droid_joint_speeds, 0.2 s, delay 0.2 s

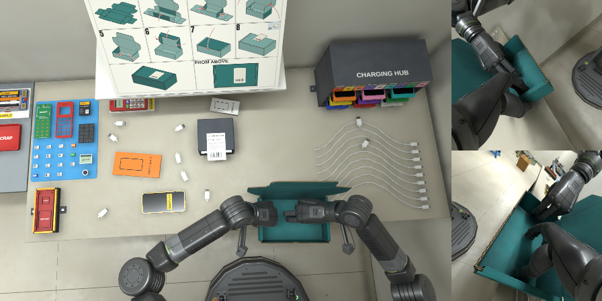R joints 41 35 -35 101 77 -83 -44, 438 -128 837, 1 1 -100, 9 100 1, 78, tips 14 0 124, 24 93 125, 6 93 125, -10 40 66, -21 39 59. L joints 68 27 -71 95 84 -72 -32, 436 14 854, 0 11 -99, 6 99 11, 4, tips 16 -39 123, 22 -58 124, 6 -59 122, -10 -43 56, -22 -42 51. Torso joints 267. Base. Camera 421 124 1984, 22 -1 -98, -6 -100 0

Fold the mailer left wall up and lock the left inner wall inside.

[0.00, 0.00, 0.00, 0.00, 0.00, 0.00, 0.00, 0.12, 0.005, 0.000, 0.000, 0.000, 0.000, 0.000, 0.000, 0.000, 0.000, 0.000, 0.000, 0.000, 0.000, 0.000, 0.000, -0.07, 0.01, 0.01, -0.04, 0.01, 0.07, -0.08, 1.00, 0.000, 0.006, 0.000, -0.002, -0.008, 0.004, 0.003, -0.006, 0.003, 0.000, 0.000, 0.000, 0.000, 0.000, 0.000, -0.001, 0.000, 0.000, 0.00]
